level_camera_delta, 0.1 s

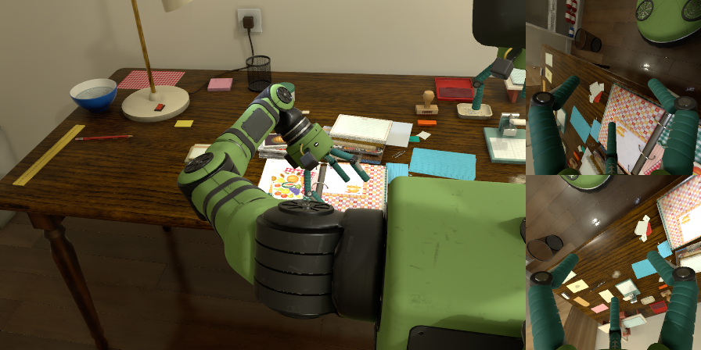R 395 437 754, 0 100 0, -98 0 21, 102. L 127 623 794, 61 72 -34, -76 39 -53, 102. Camera 1490, -4 58 81, 100 7 0

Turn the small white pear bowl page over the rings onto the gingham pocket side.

R500500500500500500501 L559501526524523514500
